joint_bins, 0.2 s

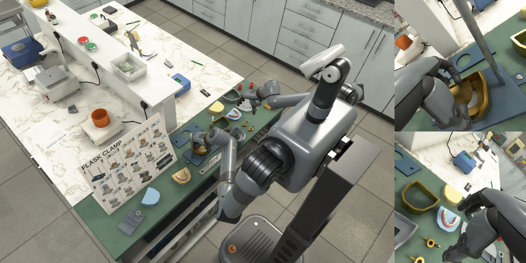R joints -4 62 -33 128 14 -58 57, 467 -251 1033, 1 0 -100, 100 3 1, 81, tips 17 -2 124, 28 95 125, 6 96 125, -17 96 121. L joints 5 18 -48 100 -18 -68 65, 497 54 947, 4 -4 -100, -99 -13 -3, 23, tips 17 -19 108, 26 -73 109, 6 -44 68, -13 -41 61. Torso joints 868. Base. Camera -144 700 2180, 46 -44 -78, -69 -72 0

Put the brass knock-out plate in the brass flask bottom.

128 128 128 128 128 128 128 214 128 128 128 128 128 128 128 128 128 128 128 128 131 124 127 123 128 120 128 20 128 128 128 128 128 128 128 128 128 128 128 128 128 128 128 128
